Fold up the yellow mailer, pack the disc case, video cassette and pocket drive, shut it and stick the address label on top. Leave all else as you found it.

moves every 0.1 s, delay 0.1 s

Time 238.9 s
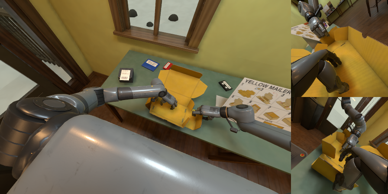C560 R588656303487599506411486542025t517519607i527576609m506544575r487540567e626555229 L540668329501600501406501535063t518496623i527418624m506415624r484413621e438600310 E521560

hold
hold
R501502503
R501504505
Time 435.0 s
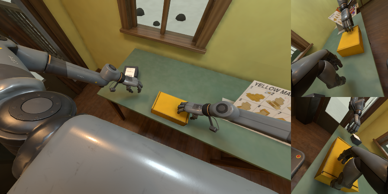C560 R563644302501600504416499555061t517507624i527586625m506584625r484586621e625546231 L480641344508600501401508486030t516476623i526430625m506430624r485430621e395538309 E521560

R532477485t500510500i499489500m500488500r501488500
R536481483t500509500i499493500m500494500r500495500
R531485486t500502500i499494500m500497500r500495500
R517492492t500503500
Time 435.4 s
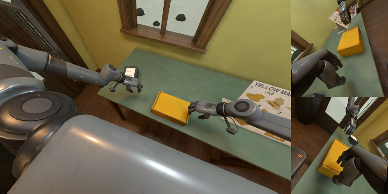C560 R574633297501600504416499555036t517520624i526574625m506571625r485573621e626539219 L480641345508600501401508486030t516476623i526430625m506430624r485430621e395538309 E521560

R505498498t500500499i500498499m500498499
Rt501508499i500495499m500497499
Rt500501500i500499500m500499500
Rt500507499i500496499m500498499
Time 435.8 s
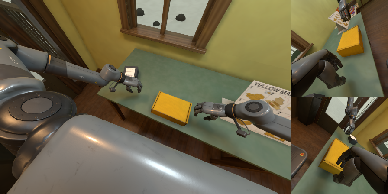C560 R578631295501600504416499555030t517522623i526569624m506569624r485571621e625537214 L480641344508600501401508486030t516476623i526430625m506430624r485430621e396538309 E521560

R499499501501500500500t500499500i500502500m500501500
R496497506503500502500
R492493513505501503500t500497501
R489490519508502504500
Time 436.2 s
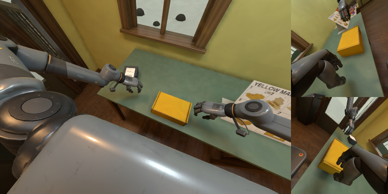C560 R577631297500600506416497555027t517525623i526569624m506569624r485571621e625537215 L480641345508600501401508486030t516476623i526430625m506430624r485430621e395538309 E521560

R487486524511502506500
R488483529513503507500
R489480532515505507500
R493479534516508506500
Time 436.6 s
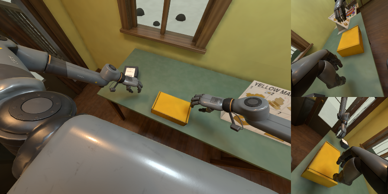C560 R572625308492597521419482556030t517523624i526570624m506569624r485571621e626540216 L480641344508600501401508486030t516476623i526430625m506430624r485430621e395538309 E521560

R499479535515511505500
R506480533513513504500e499521494
R514484529511515503500e498522491
R521490523508516501500e497523489
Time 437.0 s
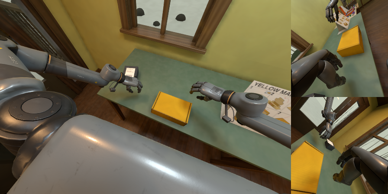C560 R572615324490590543430463562030t517523624i526570624m506569624r485571621e626549214 L480641344508600501401508486030t516476623i526430625m506430624r485430621e395538309 E521560

R527497515504517499500e496524486
R530504506499517499500e494526483
R531512496495515499500e493523481
R529518486491512498500e492521479
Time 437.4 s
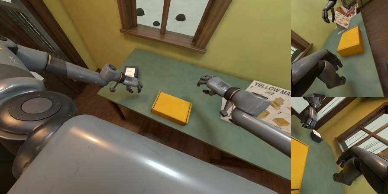C560 R583613331501587549448459575030t517523624i526570624m506569624r485571621e624558209 L480641344508600501401508486030t516476623i526430625m506430624r485430621e395538309 E521560

R525521478488509499500e490521478
R518523471487505500500e489519477
R513522467486502501500e489515477
R508519465486500502500e489512478
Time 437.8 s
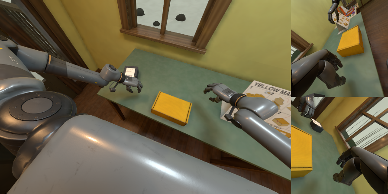C560 R594623321507594533458472586030t517523624i526570624m506569624r485571621e620566199 L480641344508600501401508486030t516476623i526430625m506430624r485430621e395538309 E521560

R503516465488497502500e490508479
R499512467490495503500e490507480
R498509470491495504500e491505483
R497506474493495504500e493501486
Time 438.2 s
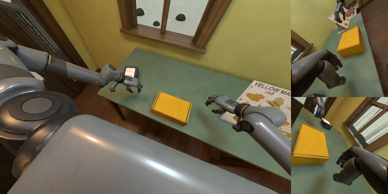C560 R596630306502599516456486589030t517523624i526570624m506569624r485571621e615570190 L480641344508600501401508486030t516476623i526430625m506430624r485430621e395538309 E521560

R496503480495495503500e494502489
R497502486497497502500e495502492
R498501492498498501500e498500496
hold
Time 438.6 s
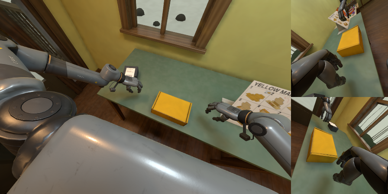C560 R594632296496600509450490586030t517523624i526570624m506569624r485571621e612571185 L480641344508600501401508486030t516476623i526430625m506430624r485430621e395538309 E521560

hold
hold
hold
hold
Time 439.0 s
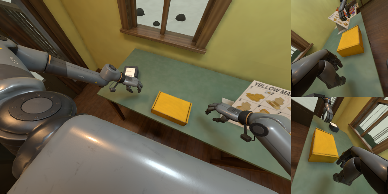C560 R594632295496600508450491586030t517523624i526570624m506569624r485571621e612571184 L480641344508600501401508486030t516476623i526430625m506430624r485430621e395538309 E521560

hold
hold
R501500499
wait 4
L503500501
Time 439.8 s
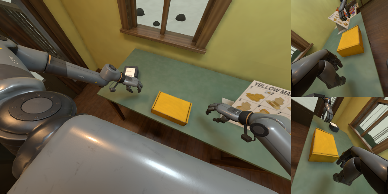C560 R594632295496600508450491586030t517523624i526570624m506569624r485571621e612571184 L480641344508600501401508486030t516476623i526430625m506430624r485430621e395538309 E521560

L507499504502498499500
L512498507503497498500
L516497508504496498500
L520496511505494497500
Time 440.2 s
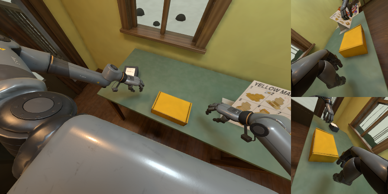C560 R594632295496600508450491586030t517523624i526570624m506569624r485571621e612571184 L484640347510599504402511483030t516476623i526430625m506430624r485430621e396540310 E521560

L524495514505492496500
L525493515506490495500
L525490517506488494500
L522487520505485494500
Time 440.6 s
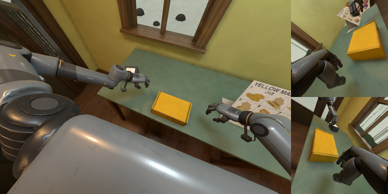C560 R594632295496600508450491586030t517523624i526570624m506569624r485571621e612571184 L495638353515598514406518471030t516476623i526430625m506430624r485430621e397547311 E521560

L519485522505483493500e500527496
L513483523505481493500e498532491
L504483525504478493500e497532488
L494483526502477494500e496530485
